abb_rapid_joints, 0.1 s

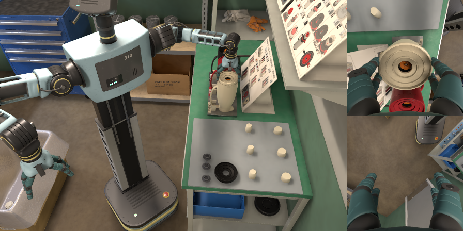R joints 8 106 3 110 -71 95 111, 380 -418 491, 0 0 -100, 0 100 0, 112, tips 19 -66 131, 19 66 131, -19 66 131, -19 -66 131. L joints -57 34 63 111 -118 93 -163, 153 581 256, 0 0 -100, -70 -72 0, 97, tips 19 57 131, 19 -57 132, -19 -57 131, -19 58 131. Torso joints 909. Base. Camera 1029 -362 1284, -58 38 -72, 58 81 -4
T_ROB_R: MoveAbsJ [8.0,105.8,3.2,110.5,-71.2,95.0,110.6], vmax, fine, tool0;
T_ROB_R: g_MoveTo 111.7;
T_ROB_R: Set_thumb [18.6,-65.9,131.2];
T_ROB_R: Set_index [18.6,65.7,131.2];
T_ROB_R: Set_middle [-18.6,65.7,131.2];
T_ROB_R: Set_ring [-18.6,-65.7,131.2];
T_ROB_L: MoveAbsJ [-56.9,34.1,63.0,111.0,-117.5,93.4,-163.4], vmax, fine, tool0;
T_ROB_L: g_MoveTo 97.1;
T_ROB_L: Set_thumb [18.6,56.7,131.2];
T_ROB_L: Set_index [18.6,-56.6,131.5];
T_ROB_L: Set_middle [-18.6,-57.0,131.1];
T_ROB_L: Set_ring [-18.6,57.5,131.4];
Set_torso [909.5];
Set_base [0.0,0.0,0.0];

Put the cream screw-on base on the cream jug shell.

T_ROB_R: MoveAbsJ [7.9,105.9,3.3,110.5,-71.1,94.9,110.7], vmax, fine, tool0;
T_ROB_L: MoveAbsJ [-56.7,34.0,62.9,111.0,-117.7,93.5,-162.2], vmax, fine, tool0;
T_ROB_L: g_MoveTo 101.1;
T_ROB_L: Set_thumb [18.6,59.7,131.2];
T_ROB_L: Set_index [18.6,-59.8,131.5];
T_ROB_L: Set_middle [-18.6,-60.2,131.1];
T_ROB_L: Set_ring [-18.6,60.6,131.4];
